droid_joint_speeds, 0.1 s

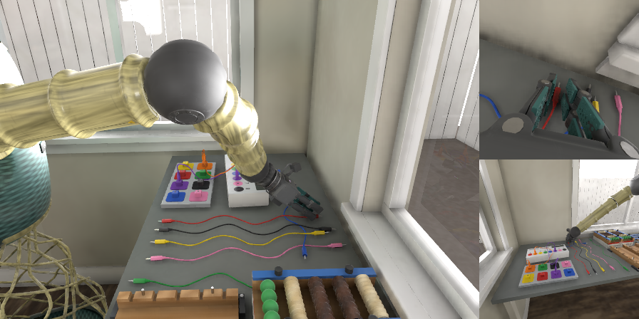R joints 109 35 40 102 -144 -55 -65, 898 -269 33, 73 -23 -64, -30 -95 1, 21. Torso joints 585. Camera 391 -962 574, 34 85 -41, 93 -38 -2

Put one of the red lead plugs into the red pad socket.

[-0.03, -0.01, -0.01, -0.01, -0.03, 0.01, 0.03, 0.81, -0.001]
